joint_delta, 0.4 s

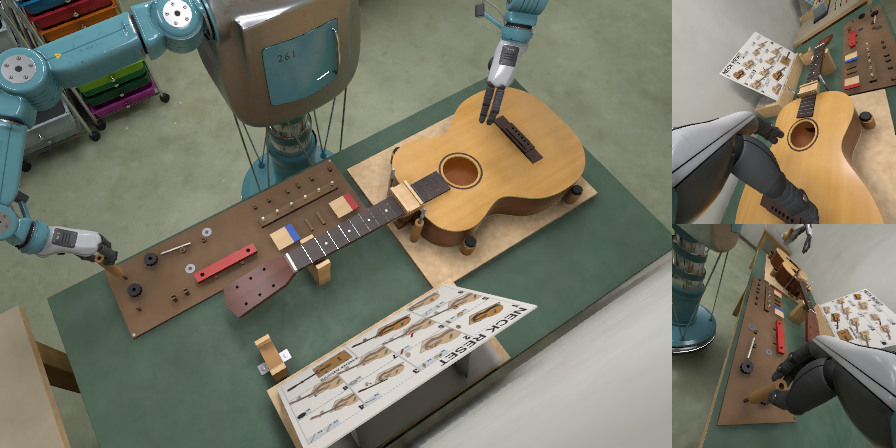R joints 67 96 -79 65 138 -79 -101, 317 -612 130, 0 0 -100, 50 87 0, 12, tips 15 32 124, 24 58 126, 6 61 125. L joints 80 76 -63 113 96 -65 -9, 461 303 229, 0 0 -100, -71 71 0, 96, tips 15 12 123, 21 -106 124, 4 -106 125. Torso joints 318. Base. Camera 919 -389 1089, -38 24 -89, 52 85 0

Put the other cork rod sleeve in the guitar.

R500537526662467567602488t501512496i498493498m500495498 B500500500
